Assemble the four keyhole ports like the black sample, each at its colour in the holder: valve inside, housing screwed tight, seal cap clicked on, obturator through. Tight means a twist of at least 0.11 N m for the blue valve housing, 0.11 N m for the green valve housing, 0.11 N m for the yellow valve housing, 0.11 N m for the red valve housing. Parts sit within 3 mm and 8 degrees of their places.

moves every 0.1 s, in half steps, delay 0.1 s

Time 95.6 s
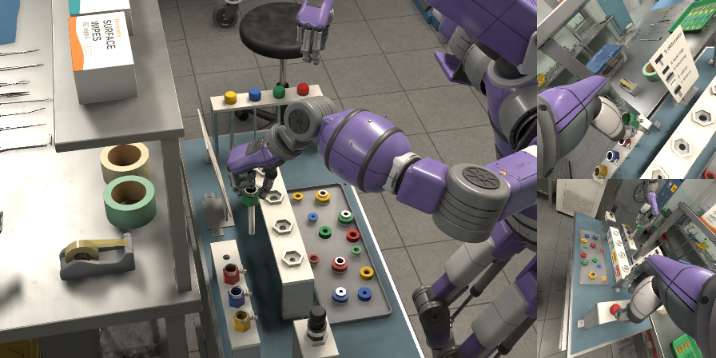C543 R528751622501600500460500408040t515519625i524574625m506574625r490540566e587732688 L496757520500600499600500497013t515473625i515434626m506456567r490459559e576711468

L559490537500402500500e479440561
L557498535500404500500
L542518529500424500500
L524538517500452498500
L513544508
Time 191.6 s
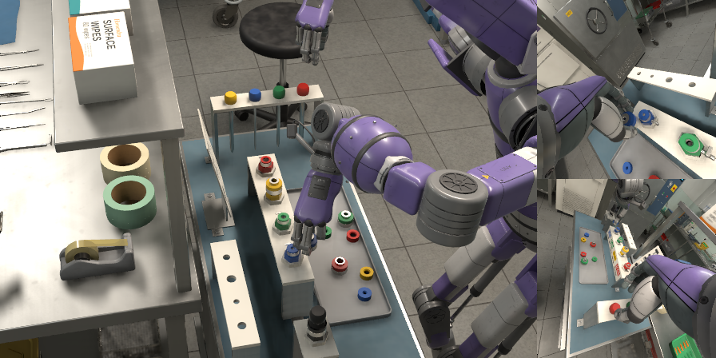C543 R528752622500600500460500408041t515519625i523575626m507575625r490540566e588731688 L518776507501600500512500599025t515474624i524435625m506433625r490457556e567714479

L474502501500422502500e472460580
L484516502500454502500e482484551
L494520501500482500500e491498523
Le497498508
L502502500500500500500
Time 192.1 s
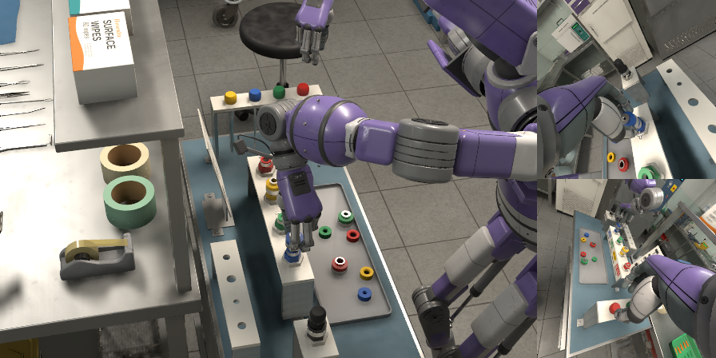C543 R528752622500600500460500408041t515519625i523575626m507575625r490540566e587732688 L513778508500600500463500593025t515474624i524435625m506433625r490457556e562709491

hold
hold
L498502498
L498502496
L498504496
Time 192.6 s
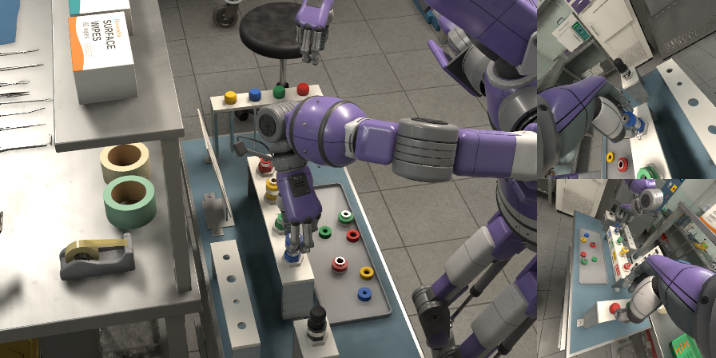C543 R528752622500600500460500408041t515519625i523575626m507575625r490540566e588732688 L513778507500600500464500593025t515474624i524435625m506433625r490457556e562709491

L500506498
L500510500
L500512500
L500512500
L500510500
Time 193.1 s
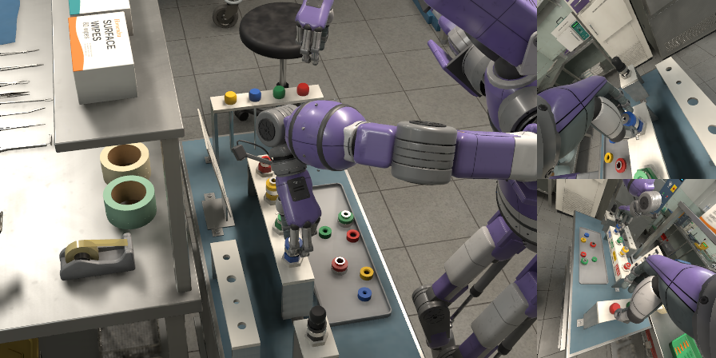C543 R528752622500600500460500408041t515519625i523575626m507575625r490540566e588732688 L513781507500600500464500593025t515474624i524435625m506433625r490457556e562711491

L500506500
L500504500
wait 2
L500504500500526500500
L500504500500556500500e519478477
L500504500500584500500
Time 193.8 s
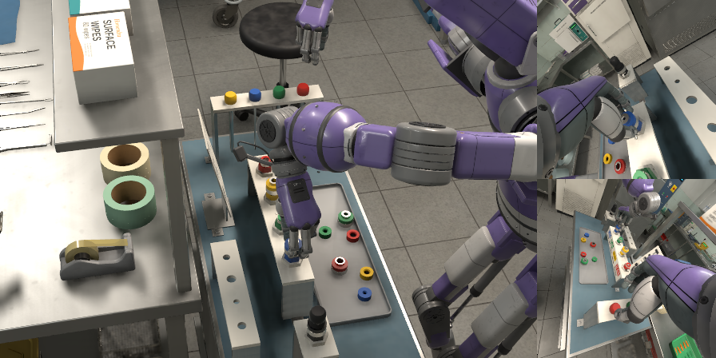C543 R528752622500600500460500408041t515519625i523575626m507575625r490540566e588732688 L513781507500600500475500597025t515474624i524436625m506433625r490457556e563709488

L500504500500602500500
L500504500500610500500e548482436
L500504500500612500500
L502504502500612498500
L502504500500612498500e567530409
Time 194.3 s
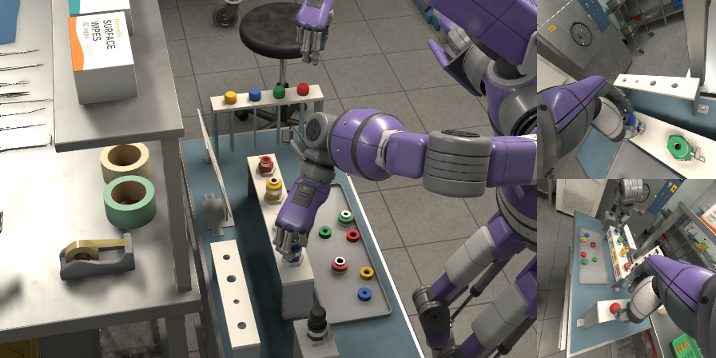C543 R528752622500600500460500408041t515519625i523575626m507575625r490540566e588732688 L513781507500600500564500577025t516475624i524436625m506433625r490457556e576706471

L502504500502610500500
L502504500502608500500
L502504500500600500500e556526449
L502504498500594500500
L502504498502586500500
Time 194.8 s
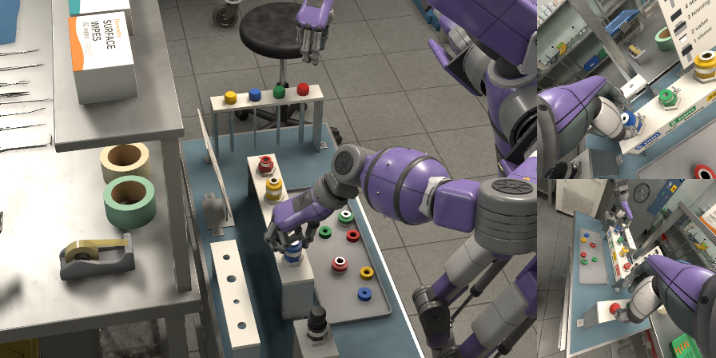C543 R528752622500600500460500408041t515519625i523575626m507575625r490540566e588731688 L513781508500600499600499492025t516474624i524435625m506433625r490457556e591713455

L500504498502578500500
L500504498502578502500
L500504498502580500500
L500502498502580500500
L500504498500586500500
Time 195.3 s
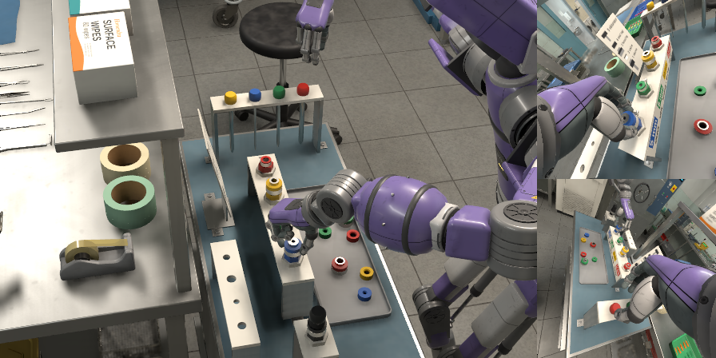C543 R528752622500600500460500408041t515519625i523575626m507575625r490540566e588731688 L513781508500600499568500427025t516474624i524435625m506433625r490457556e591723453

L500504498500594500500
L500504498500606498500e427528547
L500504498502610498500
L498502498502614500500e415512577
L498502498500610500500
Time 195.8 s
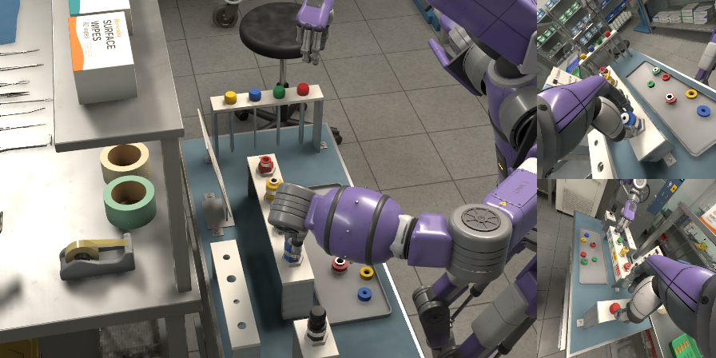C543 R528752622500600500460500408041t515519625i523575626m507575625r490540566e588731688 L513781507500600500484500401025t516474624i524435625m506433625r490457556e573730465

L498502500498608500500
L500504500498594498500
L500502500500578498500e460498567
L498502500500546498500
Lt499487497m500505499
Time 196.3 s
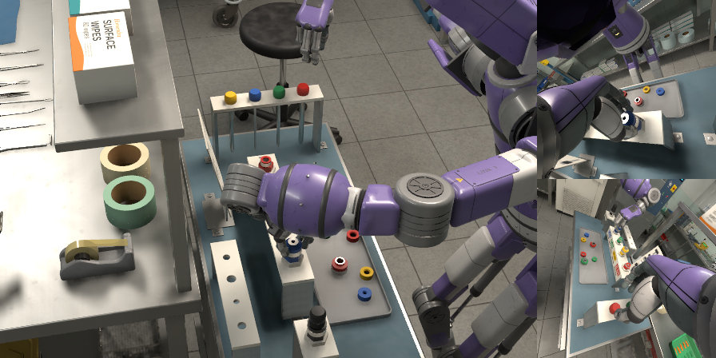C543 R528752622500600500460500408041t515519625i523575626m507575625r490540566e588731688 L513781507500600501417500445025t516474624i524435625m506433625r490457556e560731483

L500502500498504500500
hold
hold
Rt500499500m500501500 Lt500490498i499505499m500505499
Lt500496500i500502500m500502500
Lt500501500i500499500m500499500
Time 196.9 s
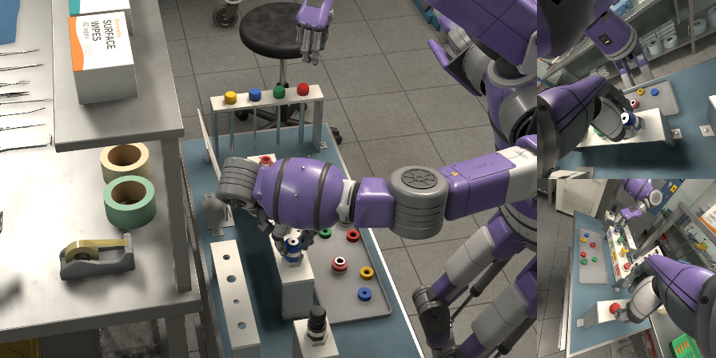C543 R528752622500600500460500408042t515518625i523575626m507575625r490540566e588731688 L513781507500600500415499448027t516475625i525434626m506432626r490457556e560731483

Lt500501500i500499500
Lt500502500i500498500m500498500
Lt500502500i500498500m500497500
Lt500505500i500494500m500495500r500500501
Li500493500r500501505
Li499494500r500503506
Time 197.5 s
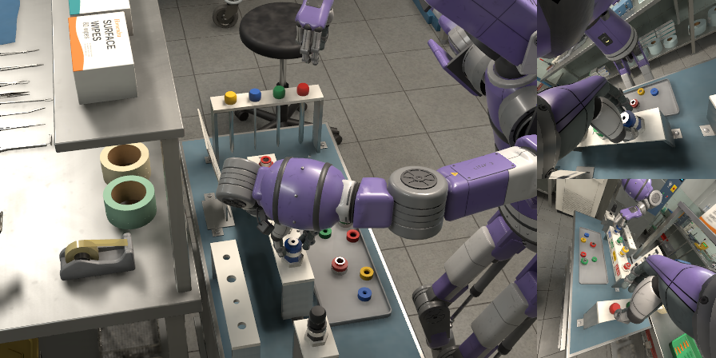C543 R528752622500600500460500408042t515518625i523575626m507575625r490540566e588731688 L513782507500600500415500448037t515480625i524428626m506427626r490457557e560731483

Lr500503507
Lr500501505
Lr500500504
R500502498 L500498500
R502510484 L504482498500496500500
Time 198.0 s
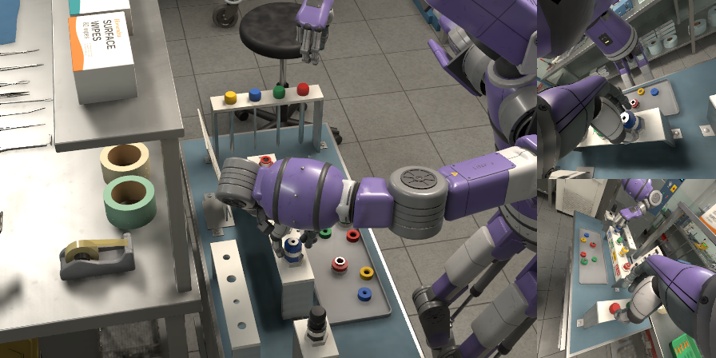C543 R528752622500600500460500408042t515518625i523575626m507575625r490540566e588731688 L513782507500600500415500448040t515481625i524425626m506426626r490460565e560731483

R504522463 L511462491500488500500r500500501
R507534439500498500500 L533452470500460500500
R510546418500496500500 L560456450500430500500e588474382
R511550406e455486481 L577456436502414500500e623478368
R513550406500498500500 L581456436502410500500e637486382
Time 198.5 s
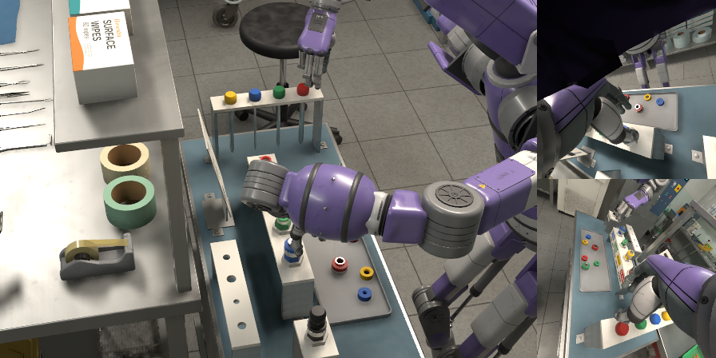C543 R530761605500600501461501408042t515518625i523575626m507575625r490540566e581728685 L524771498499600499445499416040t515481625i524425626m506426626r490460566e577725462

R511554408 L579458438502410500500e647492401
R509554410498498500500 L579458438502410500500
R509552408498496500500 L579458438502410500500
R511552406 L581456436502408500500
R511552406500498502500e423482435 L577458438502412498500
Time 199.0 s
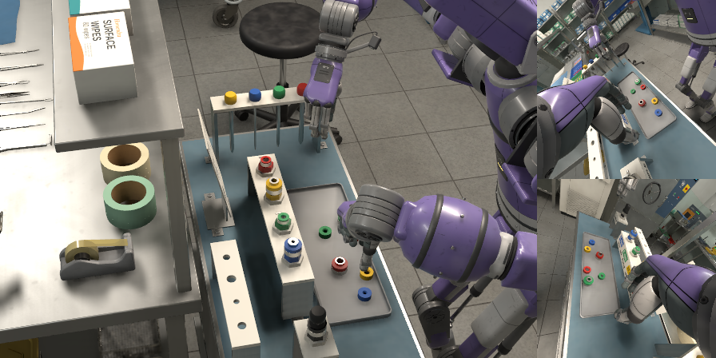C543 R532776580501600500464501407042t515518625i523575626m507575625r490540566e563724674 L545759481499600499526499403040t516481625i524425626m506426626r490460566e618727442

R509552408e426484425 L573460441502416498500
R509552408498498500500e429492418 L559468452502430500500
R509554408498498500500 L540480467502452500500
R507554406 L522488481500474498500
R506554405500498502500 L507496493500490498500
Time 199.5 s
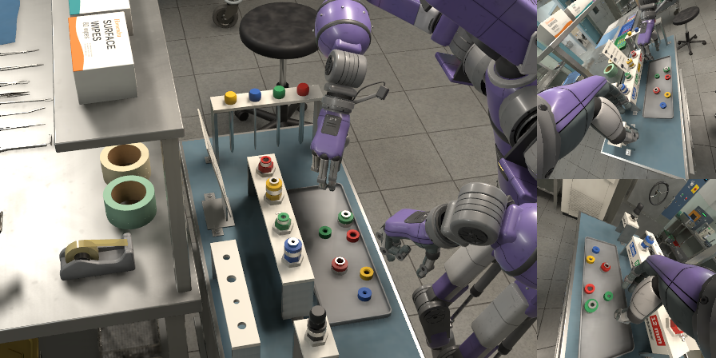C543 R535790556501600500465501406042t515518625i523575626m507575625r490540566e544723651 L559752470499600500572500431040t516481625i524425626m506426626r490460566e640735442

R507552406
R507552406498498502500e460534402
R507550408498498502500e470534403
R507550412e478538406
R504540431498498500500
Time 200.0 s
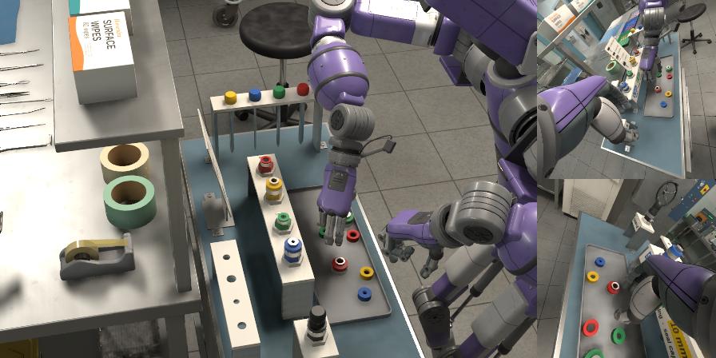C543 R538803531500600501468501405042t515518625i523575626m507575625r490540566e534732625 L559751470500600500573500431040t516481625i524425626m506426626r490460566e640735442

R502532453
R499516478
R499506494
hold
R498500500
hold
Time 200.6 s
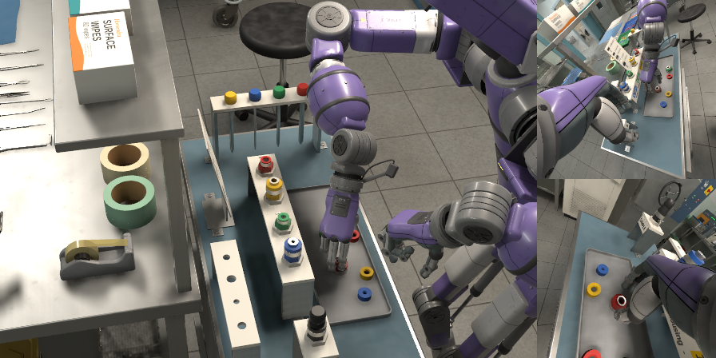C543 R538808525501600500468500405042t515518625i523575626m507575625r490540566e533736619 L559752470500600500573500431040t516481625i524425626m506426626r490460566e640735442

hold
R498512500
R498524500
R500528500
R500524500502500502500
R500516500
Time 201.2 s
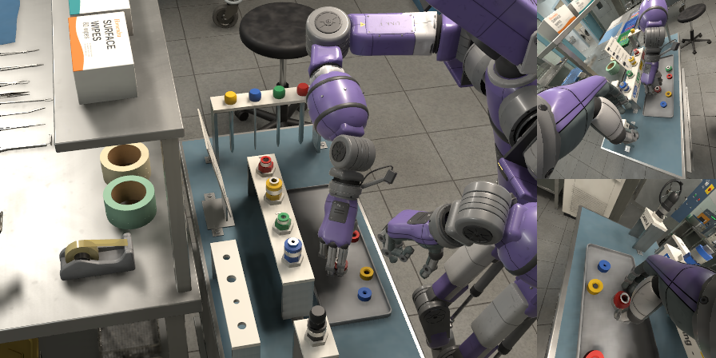C543 R538813525500600500468500405042t515518625i523575626m507575625r490540566e533740618 L559752470500600500573500431040t516481625i524425626m506426626r490460566e640735442

R500508500500500500500
hold
hold
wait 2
R500498500
hold
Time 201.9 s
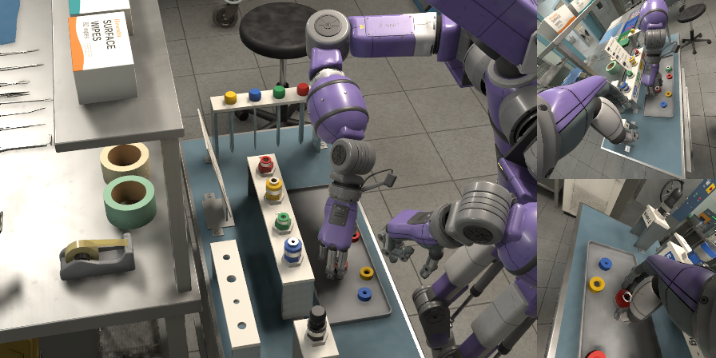C543 R538814525500600500468500405042t515518625i523575626m507575625r490540566e533741618 L559752470500600500573500431040t516481625i524425626m506426626r490460566e640735442

R500498498
hold
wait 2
Rt500506500i500493500m500495500
hold
Ri500493500m500495500
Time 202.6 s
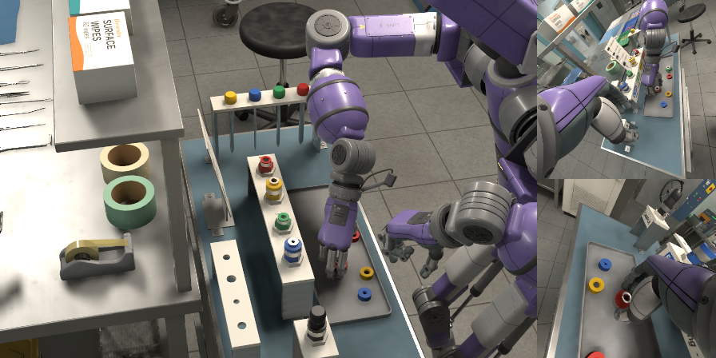C543 R538813525500600500468500405037t515521625i523572626m507573625r490540566e533741618 L559752470500600500573500431040t516481625i524425626m506426626r490460566e640735442

Rt500505500i500493500m500495500
Rt500505500i500493500m500495500
Rt500499500i500498499m500495500
Rm500495500
Rt500505499i500494499m500499500
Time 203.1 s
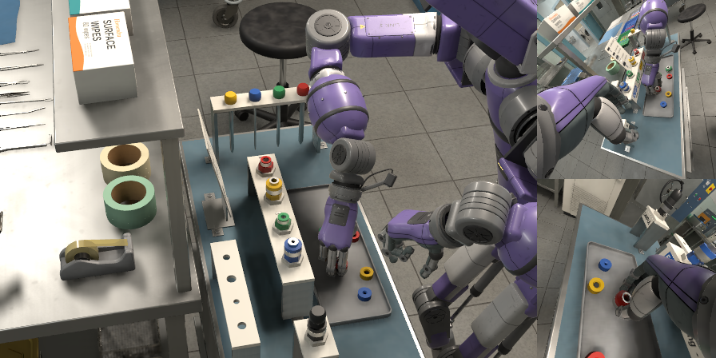C543 R538813525500600500468500405029t515522625i524566626m507566626r490540566e533740618 L559752470500600500573500431040t516481625i524425626m506426626r490460566e640735442

Rt501512498i500493499m500499499r500500499
Rt501514498i499492499m500499499r500500497
R498488502m500497498
R498468502r500500497
R493444507500496500500r500500497e500452514
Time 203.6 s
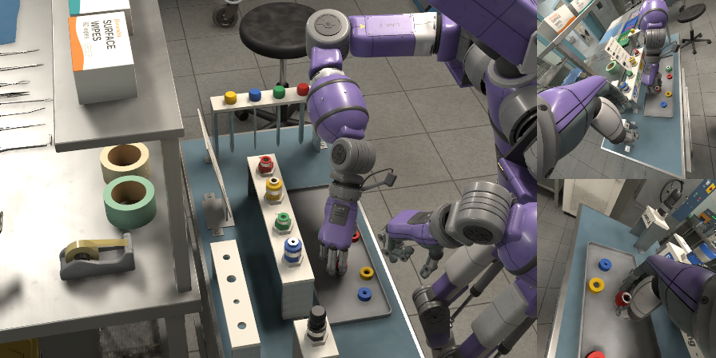C543 R538812525500600500468500405026t514524625i524565626m507567625r490540563e533739619 L559752470500600500573500431040t516481625i524425626m506426626r490460566e640735442

R486424518500490500500i499492498e505432522
R472422536502482500500t502512497m499496499r500500497
R458428552500476500500i499491498r500501497
R445438563500470498500t502513497m499495499
R440444570500464500500t502514497i498490497r500501498
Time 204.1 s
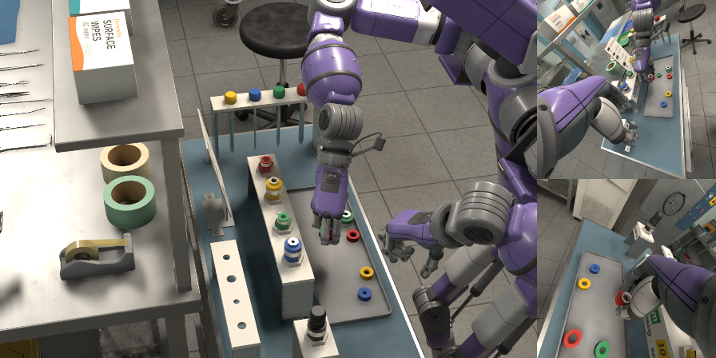C543 R531793534500600500482500402026t514524625i525565627m506566625r490541559e536724631 L559752470500600500573500431040t516481625i524425626m506426626r490460566e640735442

R438448572500462500500m500495498r500501498
R441454574502462498500
R439452574502462498500r500501499
R439452574500460500500
R440452572500462500500
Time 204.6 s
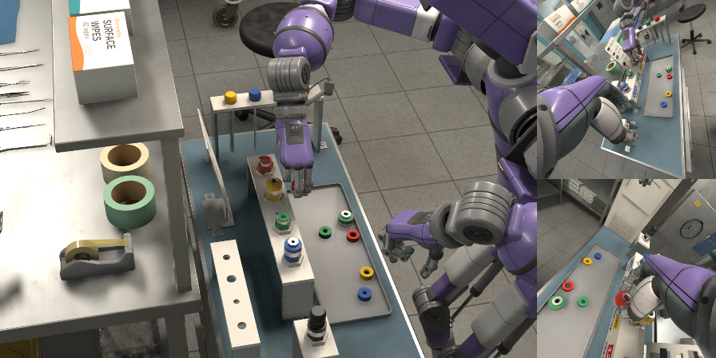C543 R514780553500600500516500401026t514524625i524564626m506566625r490542556e539729643 L559752470500600500573500431040t516481625i524425626m506426626r490460566e640735442

R439454574502462500500
R447474563502468500500e492496483
R461504545502476500500
R477524527502484500500
R490530513
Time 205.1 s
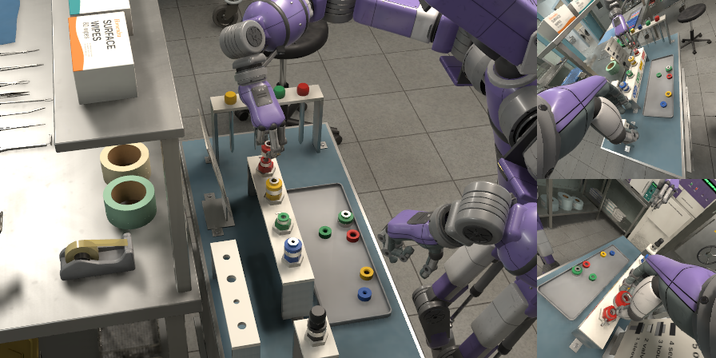C543 R501774569500600499543499410026t514524625i524564626m506566625r490542556e538731641 L559752470500600500573500431040t516481625i524425626m506426626r490460566e640735442

R497524504502498502500
hold
hold
hold
R502504498
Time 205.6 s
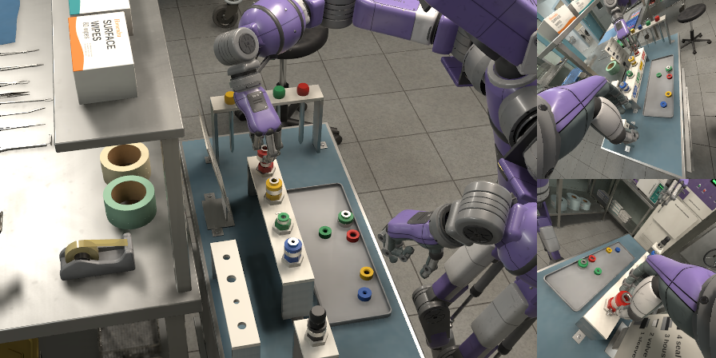C543 R500777570500600500545500411026t514524625i524564626m506566625r490542556e538732641 L559752470500600500573500431040t516481625i524425626m506426626r490460566e640735442

R501510496
R502514498
R500512498
R500510500
R500508500
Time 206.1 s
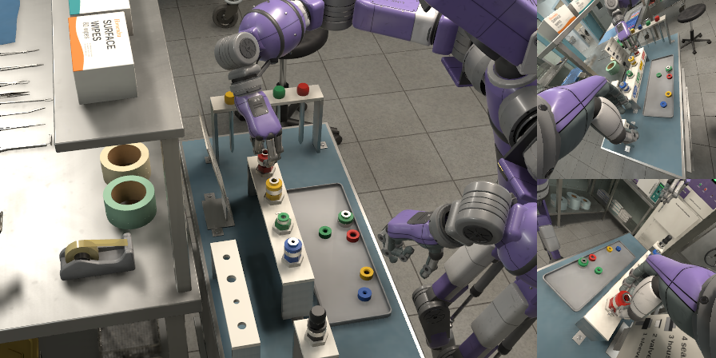C543 R501780569500600500545500411026t514524625i524564626m506566625r490542556e538733641 L559752470500600500573500431040t516481625i524425626m506426626r490460566e640735442

R500506500
hold
hold
R500504500500526500500t503515497m500496499r500501499
R498504500500556500500e520486546
R498504500500582500500
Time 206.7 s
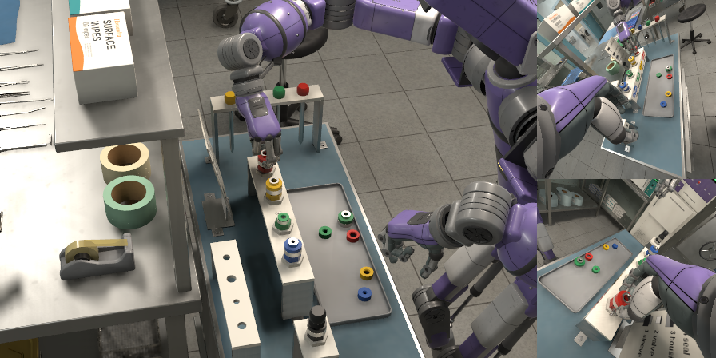C543 R501781569500600500527500404026t515524625i524564626m506566625r490543556e540732646 L559752470500600500573500431040t516481625i524425626m506426626r490460566e640735442

R498504500500596500500
R498502500498594500500e532456546
R498502502498588500500
R500504502498582502500
R500504500500580502500
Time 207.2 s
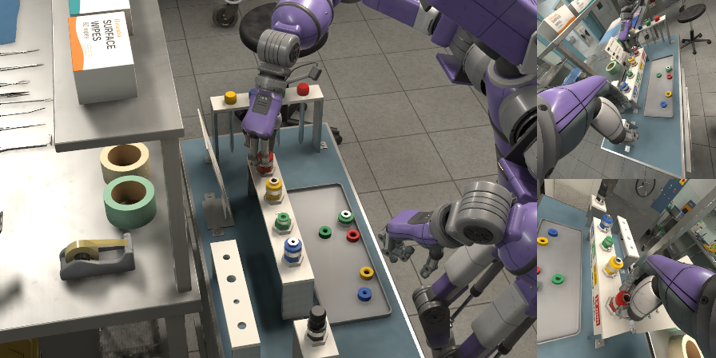C543 R500781570500600500448500414026t515524625i524564626m506566625r490543555e547722655 L559752470500600500573500431040t516481625i524425626m506426626r490460566e640735442

R500502500500578500500e501482492
R500502500500586500500
R500502500500594500500
R498502500500604500500
R500502502500606502500e468478421
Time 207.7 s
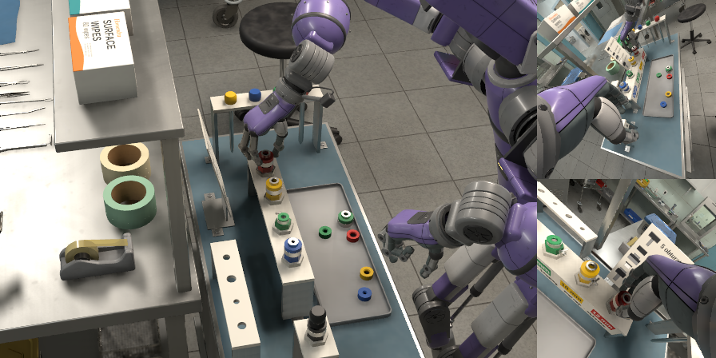C543 R500781570501600500402501479026t514524625i524564626m506566625r490543555e543718647 L559752470500600500573500431040t516481625i524425626m506426626r490460566e640735442

R500502502502606502500
R500502502502608500500
R500502500502610500500e476496400
R502502500502608500500
R502502500502610500500e492490404
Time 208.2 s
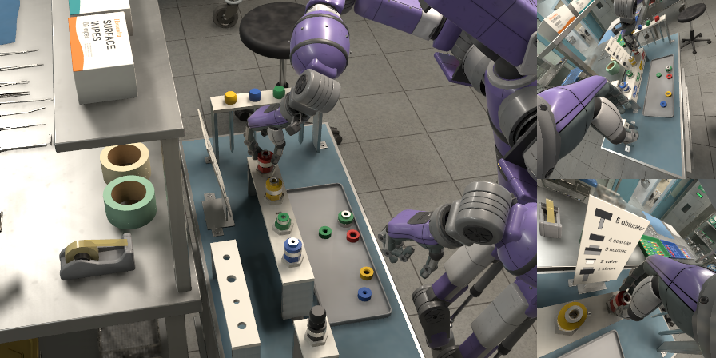C543 R500781570500600500428500569026t514524625i524564626m506566625r490543555e537716624 L559752470500600500573500431040t516481625i524425626m506426626r490460566e640735442

R502502502502608500500e502476405
R502500500500606500500e504488415
R502500500500608500500
R502500500500598500500e497524446
R502502500500580500500e501514458
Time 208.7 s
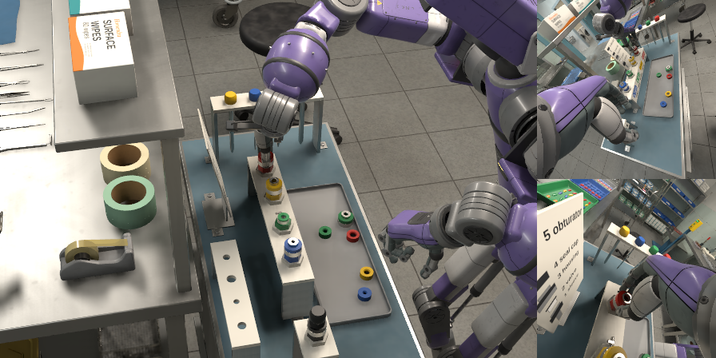C543 R500781570500600500516500599026t515524625i524564626m506566625r490543555e537716604 L559752470500600500573500431040t516481625i524425626m506426626r490460566e640735442

R502500498500554500500
R502500498500524500500
hold
hold
Rt503511497i499493498m500497499 L500500500t499501500m500499500
Rt501504499i499498499m500499499
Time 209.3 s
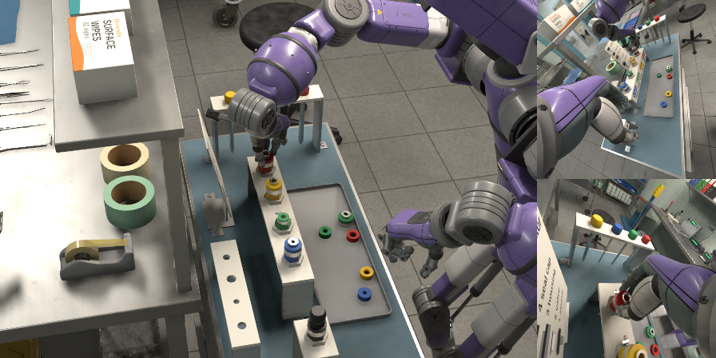C543 R501781570500600500540500592026t515525625i524564626m506566625r490543555e537717601 L559752470500600500573500431040t515481625i524425626m506426626r490460566e640735442

Rt500499500i500501500m500501500
Rt499498500i500501500m500501500
Rt500498500i500501500m500502500
Rt500498500i500502500m500502500
Rt500495500i499507500m500505500r500499502
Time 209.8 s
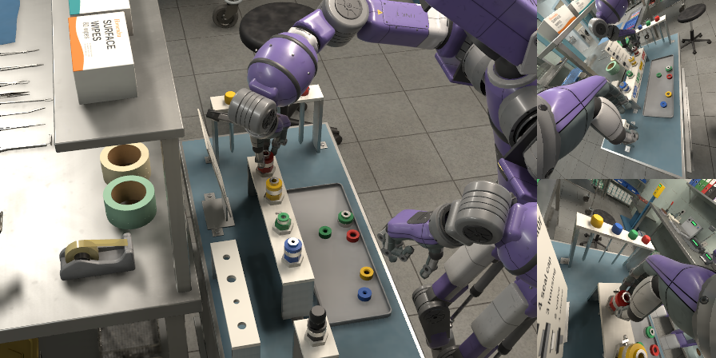C543 R501781570500600500540500592031t515522625i524567626m506569625r490543555e537717601 L559752470500600500573500431042t515482625i524425626m506425626r490460566e640735442

Ri499510499m500506500r500499505
Rt500497500i499507499r500499505
Rt500500499i500502499r500499505
R500498502i500499500r500499505 L498502502
R500480502500498500500t500501500r500499505 L496512519500498500500
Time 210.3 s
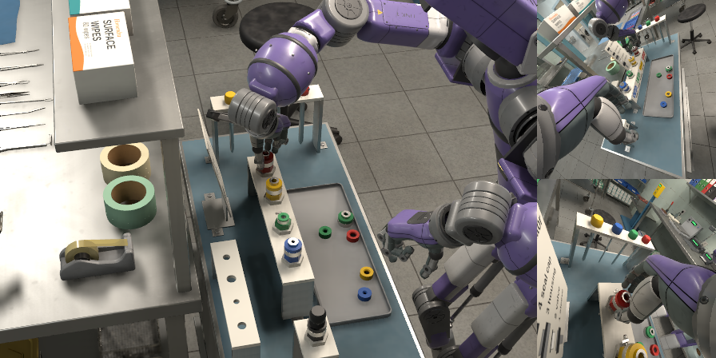C543 R501781570500600500540500592041t515519624i524575625m506575625r490542562e537717601 L559752470500600500573500431042t515482625i524425626m506425626r490460566e640735442

R503460506500490500500r500499504 L495524541500494500500
R511448523500460500500r500499502 L490540566500490500500
R522448544500428500500e523420572 L486552582500488500500
R529458555500408500500e535410590 L485556593500488500500
R532468561502400498500e540428608 L486556594500488500500
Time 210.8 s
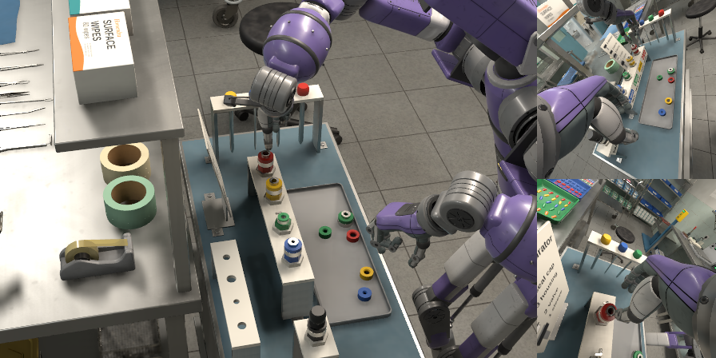C543 R504769578499600500495500600040t515519625i524574625m506575625r490540566e541702614 L556763488500600499578499438042t515482625i524425626m506425626r490460566e637735441

R534476560502398498500e538460624 L484556595500486502500
R531478559502398498500e541484638 L484558595502486502500
R531478559500398498500e548508647 L484558595502488500500
R533478556500398498500e553542655 L484558595500488500500e406474508
R533478558500396498500e567572663 L482558595500486500500e387474518
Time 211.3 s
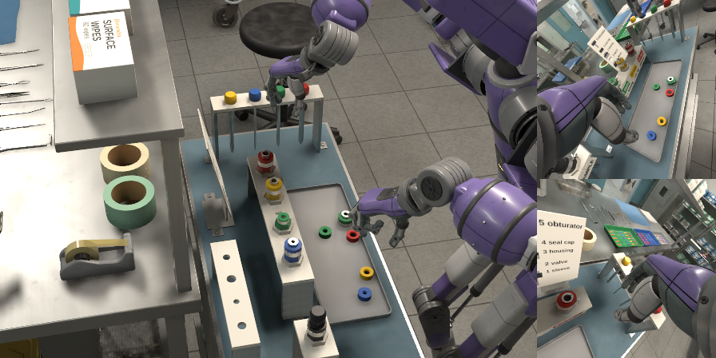C543 R513763593500600500415500553040t515519625i524574625m506575625r490540566e554700652 L552778513501600500585499447042t515482625i524425626m506425626r490460566e619730442

R529480557502406500500e572586638 L483542571500490500500e408484519
R519488538502442500500e553558584 L490522535
R508496513502478500500e520524528 L497506506502498502500
hold
hold
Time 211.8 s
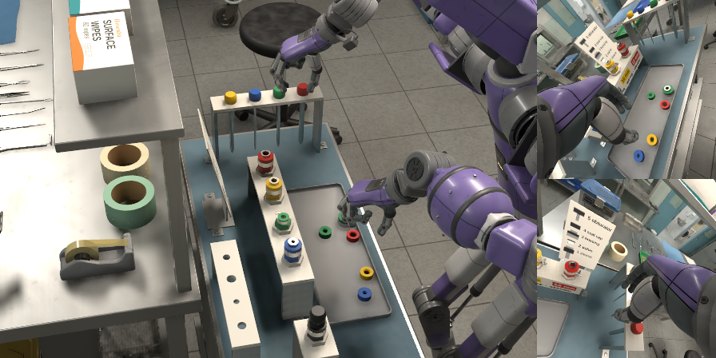C543 R517760601499600501401499511040t515519625i524574625m506575625r490540566e564712671 L549784522500600500588500452042t515482625i524425626m506425626r490460566e607728445

L500500500
hold
R500500502
hold
hold
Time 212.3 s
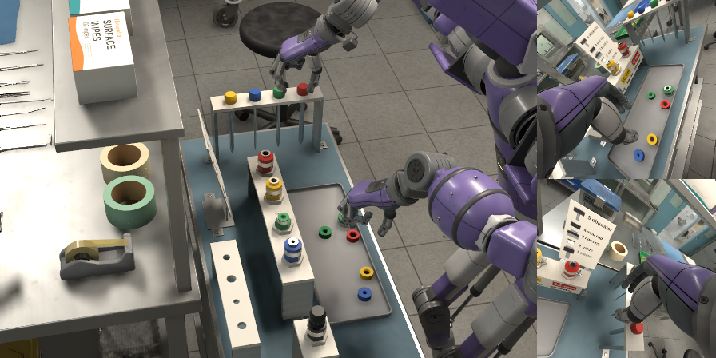C543 R517760601500600501401500511040t515519625i524574625m506575625r490540566e564712671 L549784522500600500587500452042t515482625i524425626m506425626r490460566e607728445

R500502502
hold
hold
R505496509500484500500 L496510517
R511490521500464498500 L493522537
R519486536498440498500 L492538563
